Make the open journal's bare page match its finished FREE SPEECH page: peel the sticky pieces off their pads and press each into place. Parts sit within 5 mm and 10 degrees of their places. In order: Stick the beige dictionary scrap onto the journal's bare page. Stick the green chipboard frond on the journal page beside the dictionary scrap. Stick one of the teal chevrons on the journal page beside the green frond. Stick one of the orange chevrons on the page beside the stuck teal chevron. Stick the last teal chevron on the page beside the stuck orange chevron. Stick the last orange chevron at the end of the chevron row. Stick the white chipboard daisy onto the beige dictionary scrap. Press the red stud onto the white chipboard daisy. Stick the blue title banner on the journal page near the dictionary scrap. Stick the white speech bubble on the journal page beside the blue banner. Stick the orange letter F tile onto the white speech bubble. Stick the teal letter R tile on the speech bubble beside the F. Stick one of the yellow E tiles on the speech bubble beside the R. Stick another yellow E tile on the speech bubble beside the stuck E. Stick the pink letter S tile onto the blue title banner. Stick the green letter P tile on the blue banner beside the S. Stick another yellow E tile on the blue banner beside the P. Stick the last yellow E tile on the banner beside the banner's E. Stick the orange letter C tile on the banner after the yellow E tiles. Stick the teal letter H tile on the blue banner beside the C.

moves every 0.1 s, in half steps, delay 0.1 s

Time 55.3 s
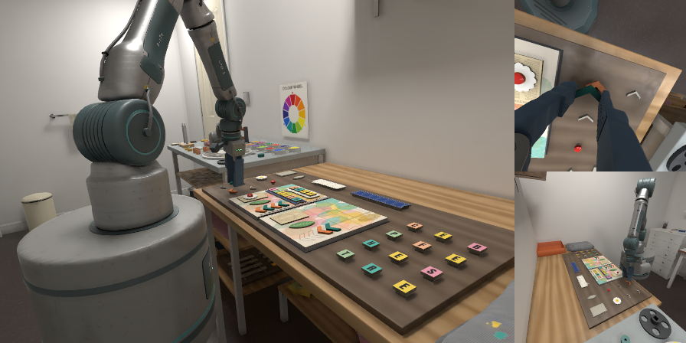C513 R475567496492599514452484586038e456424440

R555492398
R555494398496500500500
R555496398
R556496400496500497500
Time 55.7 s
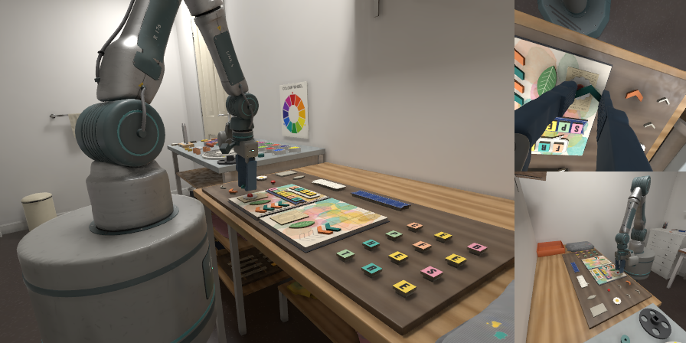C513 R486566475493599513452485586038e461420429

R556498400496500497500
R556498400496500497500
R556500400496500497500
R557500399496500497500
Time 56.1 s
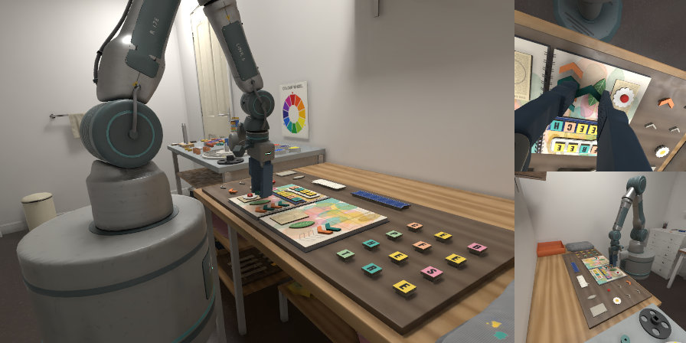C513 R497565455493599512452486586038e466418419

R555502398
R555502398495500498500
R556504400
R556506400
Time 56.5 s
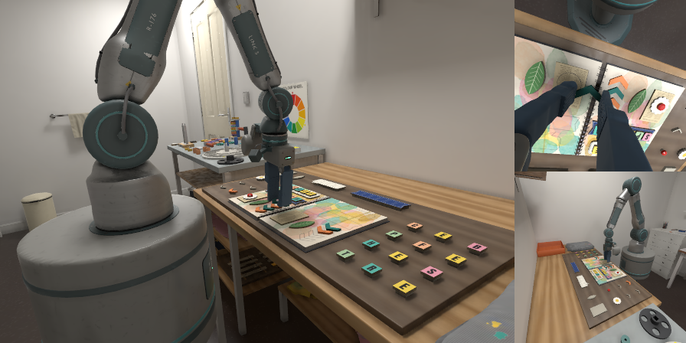C513 R508566435494599511451487587038e472418409

R557508401496500497500
R554508405
R546510420
R536510436495500498500
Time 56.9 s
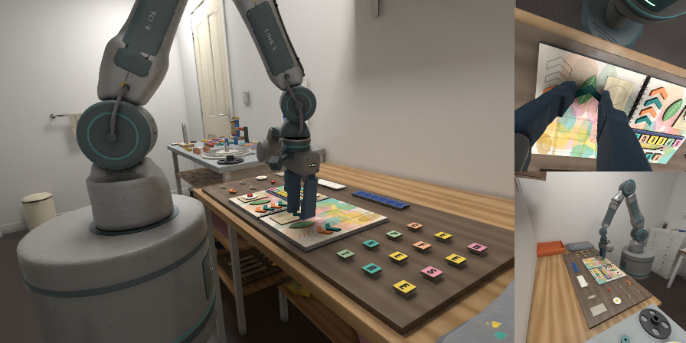C513 R519567415495599510451489587038e479420400

R524508457
R514504473
hold
R501500497
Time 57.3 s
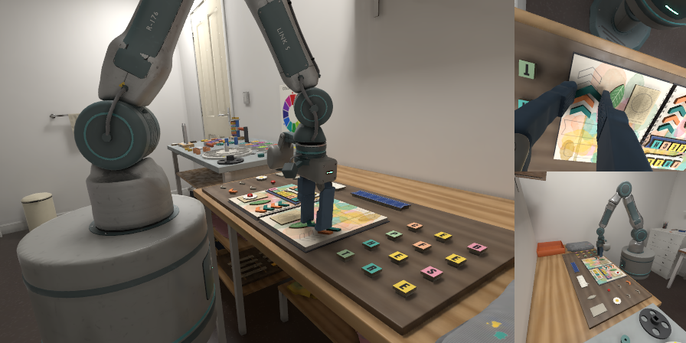C513 R525569405495600508451491587038e483421396

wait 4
R498498501
hold
hold
R496508502
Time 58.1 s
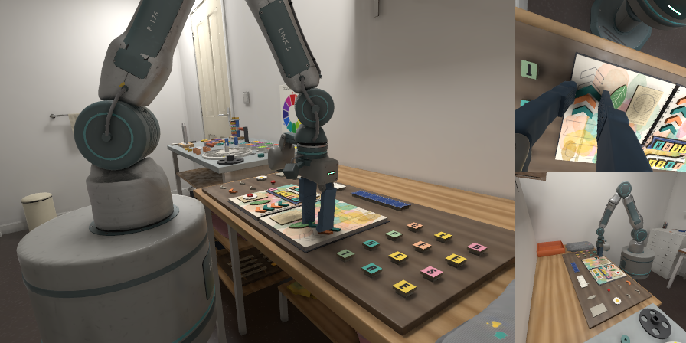C513 R525569405496600508451491587038e483422396

R496518502
R498522501
R498516501
R497508499
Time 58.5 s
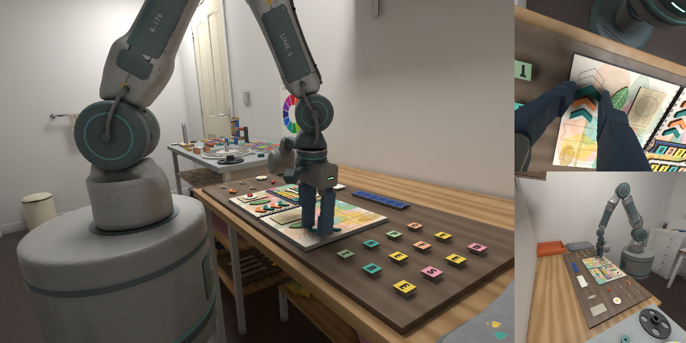C513 R525573405495600508451491587038e486423396

R497504499502500499510
R500500500502500499504
hold
hold
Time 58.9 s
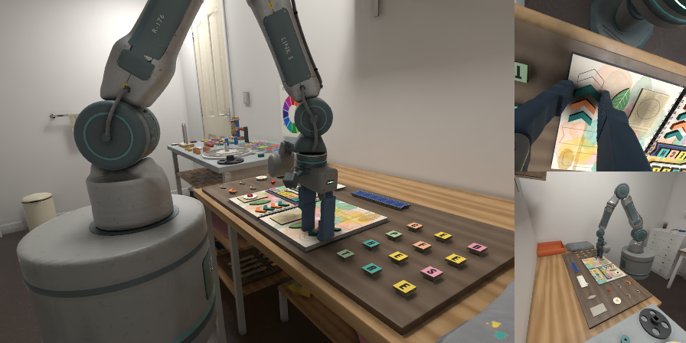C513 R525574405496600508451491587048e487424396

R498500501500500500500
hold
hold
hold
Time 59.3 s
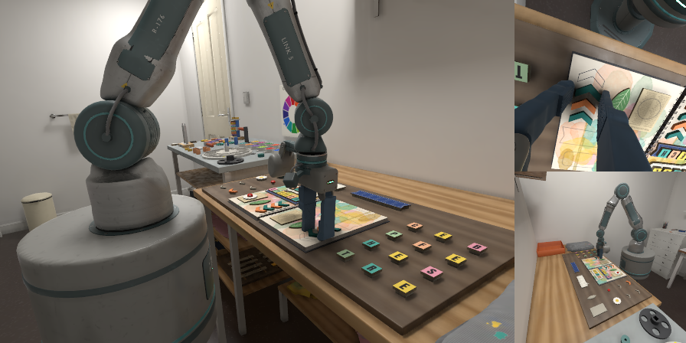C513 R525574405496600508451491587043e487424396

hold
R498490501
R498482496
R497482475
R495490453
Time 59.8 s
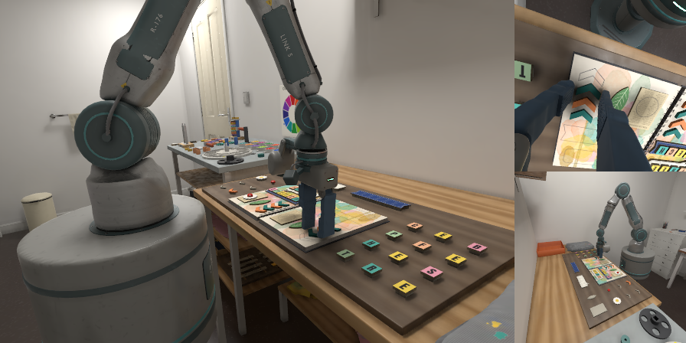C513 R525572404496600508451491587042e486423396

R496502460
R498512483
R497520499
R498522501
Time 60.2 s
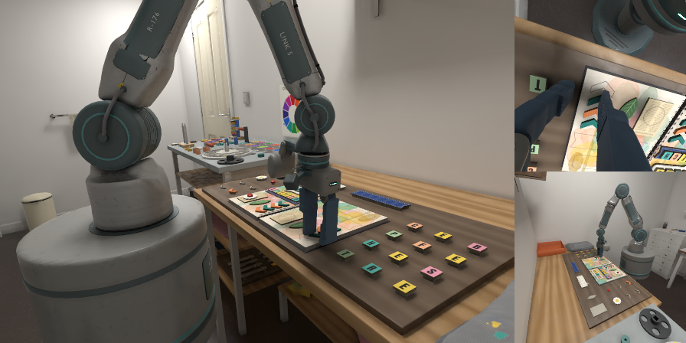C513 R525573398496600508451491587042e486423392

R498522501
hold
hold
R498494501
R495468504500500500503
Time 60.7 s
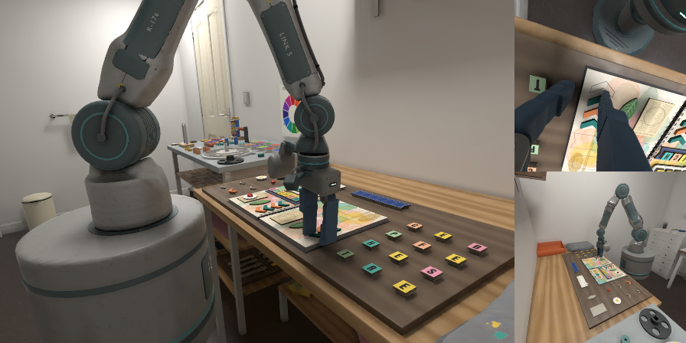C513 R525573398496600508451491587042e487424392

R486458522
R474462542
R462478568
R453486585501500502500
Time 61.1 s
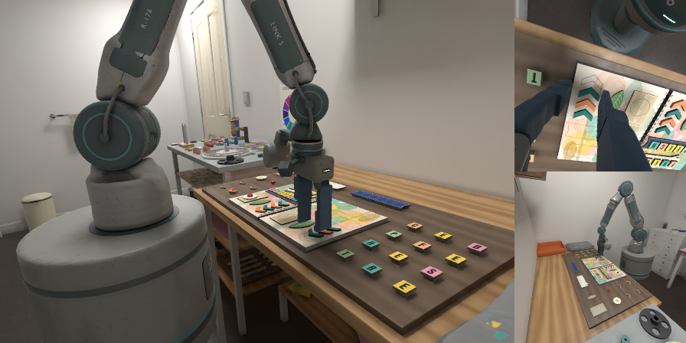C513 R522567404496600508451491587046e480420394

R447490597
R446492600504500503500
R446494600
R445496598505500502500
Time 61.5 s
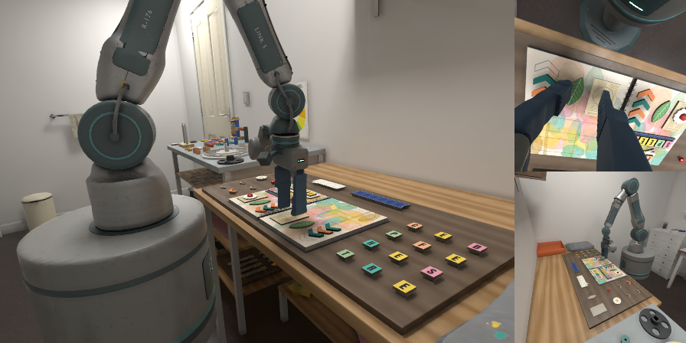C513 R512565423495599509451490587045e473417403

R446498600
R446498600
R446500600505500502500
R446500600
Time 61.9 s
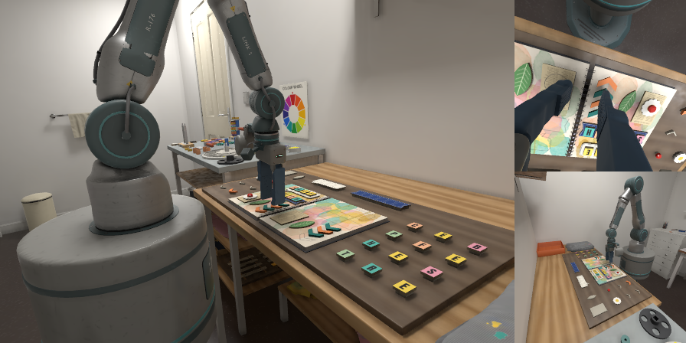C513 R501565444495599510451489587045e468417413

R446500600
R446500600504500503500
R446502600
R448502599505500502500
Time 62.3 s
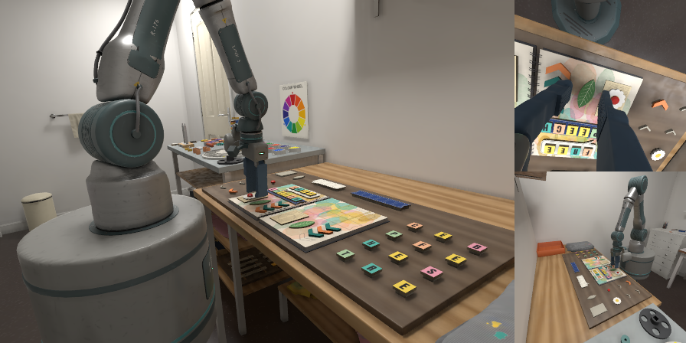C513 R490566464494599511452487587045e464418423

R445504598505500502500
R445504598505500502500
R447506597
R451508595505500502500
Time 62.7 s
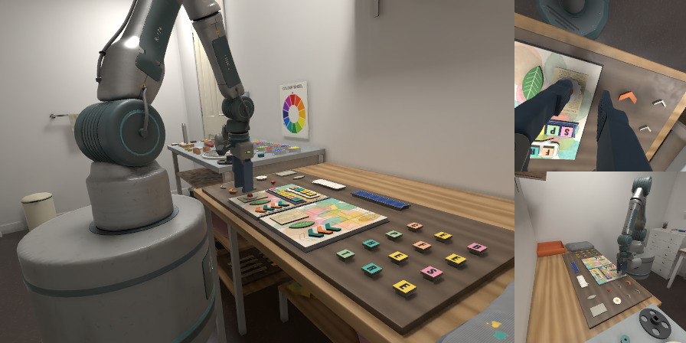C513 R478568487493599513452486586045e458422436

R457510581
R466508563504500503500
R477506540504500503500
R486504522
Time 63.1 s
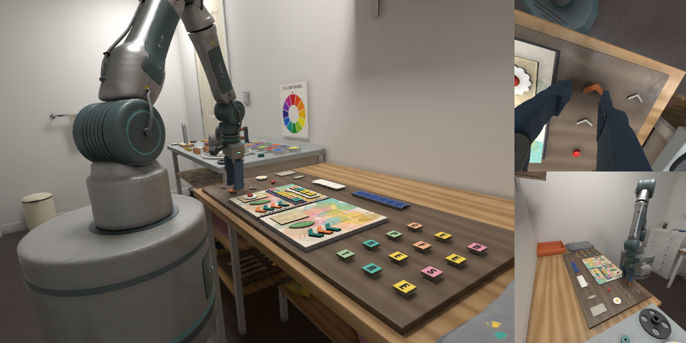C513 R472570499492599514452484586045e456426443

R494500510
hold
hold
hold
hold
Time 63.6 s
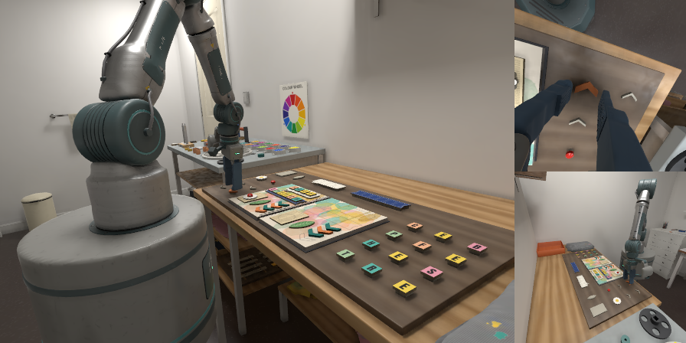C513 R471570502492599515452483586045e456427445

hold
hold
R500498496
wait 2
R497496499
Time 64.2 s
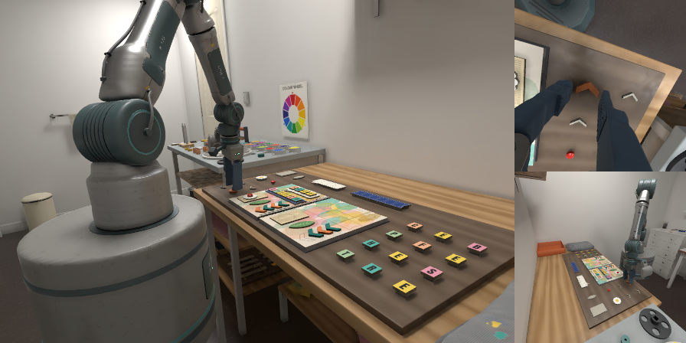C513 R471571501492599515452483586045e456427445

R497498499
R497508499
R499518498
R499520498
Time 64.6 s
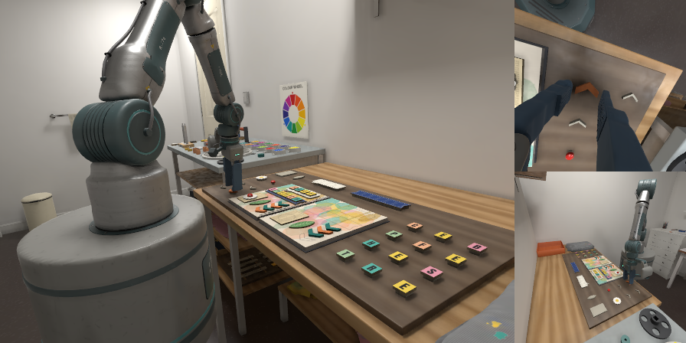C513 R471573502492599515452483586045e456428446

R499516498
R498508496
hold
hold
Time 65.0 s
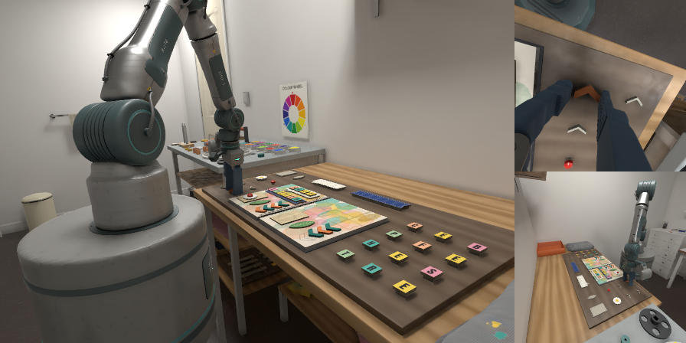C513 R471575501492599515452483586045e457429448

R501498497500500500489
hold
R499498498
hold
hold
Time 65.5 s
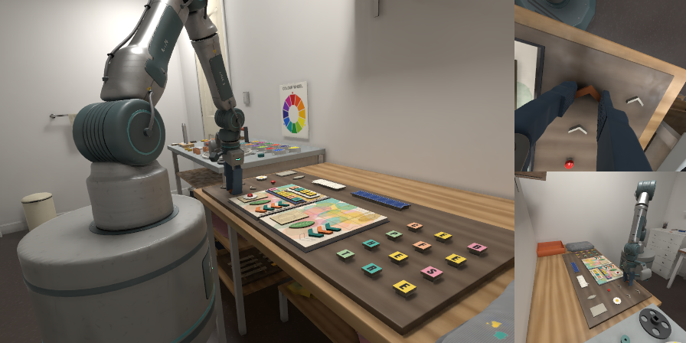C513 R471575501492599515452483586038e457429448

hold
R500496496
R501492493
R504486489
R507478483499500498500
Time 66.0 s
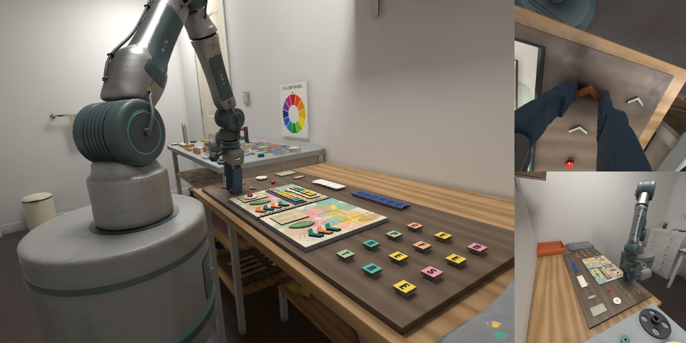C513 R471575501492599515452483586038e457429448

R515472466
R523470447
R536474423497500499500
R546476407
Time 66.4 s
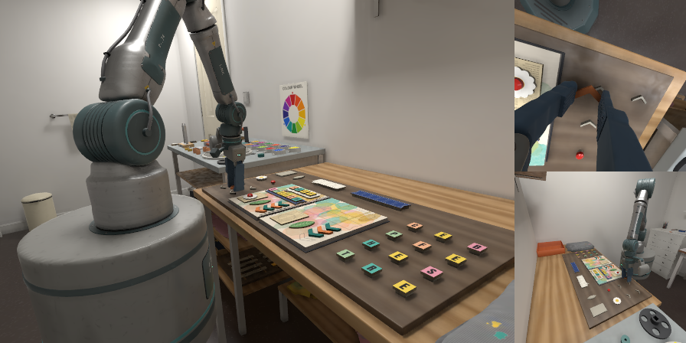C513 R474570495492599515452483586038e457425441

R550480398
R549486396496500497500
R549490396
R549492396
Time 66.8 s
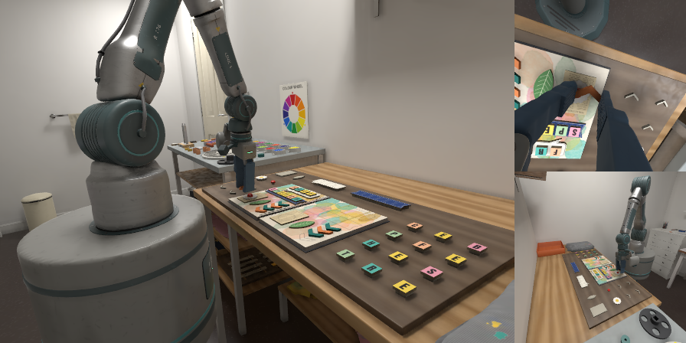C513 R484566475492599514452484586038e461420429

R550494393496502497500
R550496393
R550498393495500498500
R551498395
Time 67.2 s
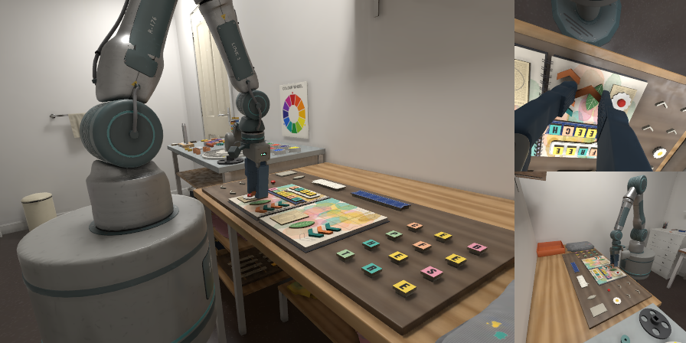C513 R494565454493599513452486587038e465417418

R551500395495500498500
R551502395
R550504393496500497500
R551504395496500497500
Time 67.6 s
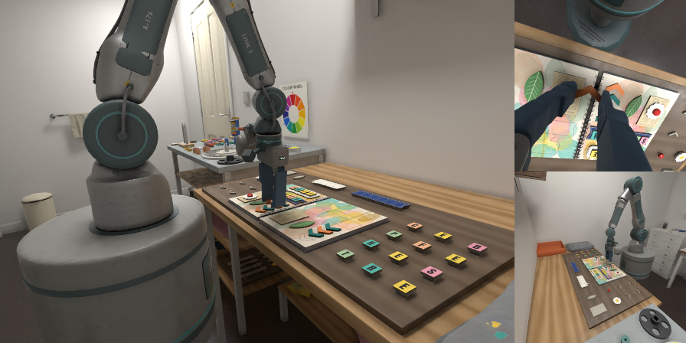C513 R504565433494599511452487587038e469417408

R550506398
R548510401495500498500
R539512415495500498500
R532510433
